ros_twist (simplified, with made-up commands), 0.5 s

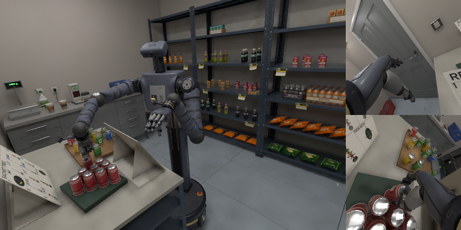R 630 -197 142, 8 13 -99, -56 -82 -15, 46, tips 15 16 124, 23 77 126, 6 78 126, -10 42 56, -22 41 51. L 539 225 327, 57 0 -82, -82 0 -57, 96, tips 15 12 123, 21 -106 124, 4 -106 125, -13 -107 122, -28 -104 102. Base. Camera 1188 694 694, -82 -45 -34, -45 89 -9

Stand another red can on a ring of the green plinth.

right_twist: {linear: {x: 0.003, y: 0.003, z: -0.038}, angular: {x: 0.00, y: 0.00, z: -0.01}}
right_gripper: {position: 0.032}
right_thumb: {thumb_x: 0.000, thumb_y: 0.000, thumb_z: 0.000}
right_index: {index_x: 0.000, index_y: 0.000, index_z: 0.000}
right_middle: {middle_x: 0.000, middle_y: 0.000, middle_z: 0.000}
right_ring: {ring_x: 0.000, ring_y: 0.000, ring_z: 0.000}
right_little: {little_x: 0.000, little_y: 0.000, little_z: 0.000}
left_twist: {linear: {x: 0.000, y: 0.000, z: 0.000}, angular: {x: 0.00, y: 0.00, z: 0.00}}
left_gripper: {position: 0.096}
left_thumb: {thumb_x: 0.000, thumb_y: 0.000, thumb_z: 0.000}
left_index: {index_x: 0.000, index_y: 0.000, index_z: 0.000}
left_middle: {middle_x: 0.000, middle_y: 0.000, middle_z: 0.000}
left_ring: {ring_x: 0.000, ring_y: 0.000, ring_z: 0.000}
left_little: {little_x: 0.000, little_y: 0.000, little_z: 0.000}
cmd_vel: {linear: {x: 0.000, y: 0.000}, angular: {z: 0.000}}
